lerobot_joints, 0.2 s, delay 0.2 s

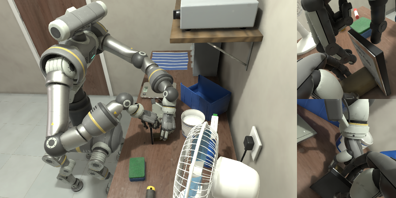R joints 33 58 -12 128 47 -76 28, 558 -271 89, 0 0 -100, 98 20 0, 28, tips 12 19 104, 20 60 105, 5 60 105, -8 34 56, -18 33 50. L joints 93 -14 -87 43 102 -53 -29, 606 -262 25, -25 -5 -97, -18 98 -1, 27, tips 13 -20 104, 19 -60 105, 5 -59 105, -8 -36 47, -18 -35 43. Torso joints 178. Camera 697 -912 763, -17 77 -61, 99 15 -8
{"right_j1.pos": 32.6, "right_j2.pos": 57.6, "right_j3.pos": -12.1, "right_j4.pos": 128.3, "right_j5.pos": 46.8, "right_j6.pos": -76.3, "right_j7.pos": 28.0, "right_grip.pos": 35, "right_thumb_x.pos": 12.4, "right_thumb_y.pos": 19.1, "right_thumb_z.pos": 104.1, "right_index_x.pos": 19.6, "right_index_y.pos": 59.7, "right_index_z.pos": 105.1, "right_middle_x.pos": 5.5, "right_middle_y.pos": 59.9, "right_middle_z.pos": 105.1, "right_ring_x.pos": -8.2, "right_ring_y.pos": 33.7, "right_ring_z.pos": 55.9, "right_little_x.pos": -17.6, "right_little_y.pos": 32.9, "right_little_z.pos": 50.1, "left_j1.pos": 92.7, "left_j2.pos": -13.9, "left_j3.pos": -87.4, "left_j4.pos": 43.3, "left_j5.pos": 102.5, "left_j6.pos": -53.1, "left_j7.pos": -29.2, "left_grip.pos": 33, "left_thumb_x.pos": 12.9, "left_thumb_y.pos": -20.1, "left_thumb_z.pos": 104.2, "left_index_x.pos": 19.4, "left_index_y.pos": -59.6, "left_index_z.pos": 105.2, "left_middle_x.pos": 4.8, "left_middle_y.pos": -59.3, "left_middle_z.pos": 104.9, "left_ring_x.pos": -8.5, "left_ring_y.pos": -35.7, "left_ring_z.pos": 46.9, "left_little_x.pos": -18.2, "left_little_y.pos": -34.8, "left_little_z.pos": 43.2, "t1.pos": 178.4}

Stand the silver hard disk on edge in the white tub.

{"right_j1.pos": 32.5, "right_j2.pos": 57.7, "right_j3.pos": -12.0, "right_j4.pos": 128.2, "right_j5.pos": 46.9, "right_j6.pos": -76.2, "right_j7.pos": 27.9, "right_grip.pos": 25, "right_thumb_x.pos": 12.3, "right_thumb_y.pos": 23.1, "right_thumb_z.pos": 104.1, "right_index_x.pos": 19.6, "right_index_y.pos": 55.8, "right_index_z.pos": 105.1, "right_middle_x.pos": 5.5, "right_middle_y.pos": 55.0, "right_middle_z.pos": 105.1, "right_ring_x.pos": -8.3, "right_ring_y.pos": 33.8, "right_ring_z.pos": 56.1, "right_little_x.pos": -17.2, "right_little_y.pos": 32.8, "right_little_z.pos": 49.8, "left_j1.pos": 92.7, "left_j2.pos": -14.0, "left_j3.pos": -87.5, "left_j4.pos": 43.2, "left_j5.pos": 102.4, "left_j6.pos": -53.1, "left_j7.pos": -29.1, "left_grip.pos": 14, "left_thumb_x.pos": 15.0, "left_thumb_y.pos": -41.0, "left_thumb_z.pos": 98.1, "left_index_x.pos": 18.8, "left_index_y.pos": -50.0, "left_index_z.pos": 103.0, "left_middle_x.pos": 5.2, "left_middle_y.pos": -49.8, "left_middle_z.pos": 101.7, "left_ring_x.pos": -8.6, "left_ring_y.pos": -35.2, "left_ring_z.pos": 47.1, "left_little_x.pos": -17.9, "left_little_y.pos": -34.9, "left_little_z.pos": 43.3, "t1.pos": 178.2}
